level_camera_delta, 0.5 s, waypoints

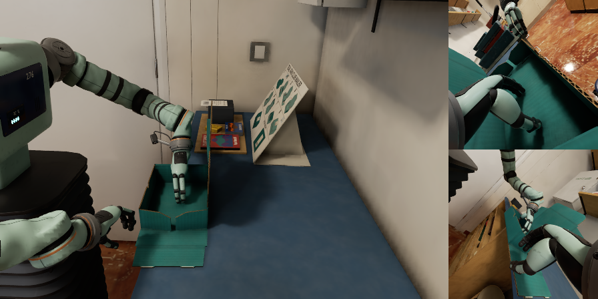R -210 475 578, 19 90 39, 37 -43 82, 32, tips 12 17 104, 18 62 105, 3 62 105. L -113 507 803, 1 100 -1, -16 1 99, 61, tips 13 -2 105, 17 -77 105, 3 -76 105. Base. Camera 1382, 1 42 91, 100 -2 0

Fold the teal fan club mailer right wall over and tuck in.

R477546472531525483501t500500500i500499501m501500500 L500513501502500501499t499497500i500501500m498494502 B500500500
